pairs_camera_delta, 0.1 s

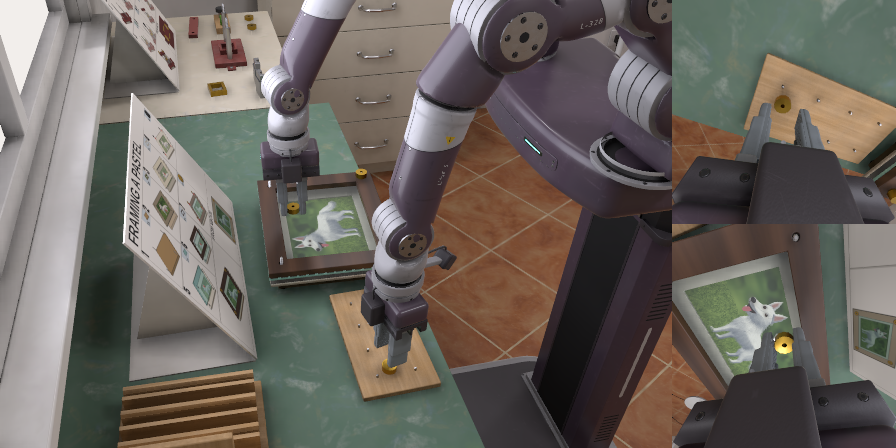R -76 -33 1156, 1 79 61, -99 9 -9, 22. L 80 182 955, -2 79 61, -42 -56 71, 30. Base. Camera 792, 1 -79 -62

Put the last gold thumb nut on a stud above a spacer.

R: position x=-22 y=-32 z=+40 rotation rx=+0.4 ry=-7.8 rz=-5.4 grip=-22 | L: position x=+0 y=+0 z=+0 rotation rx=+0.0 ry=+0.0 rz=-0.1
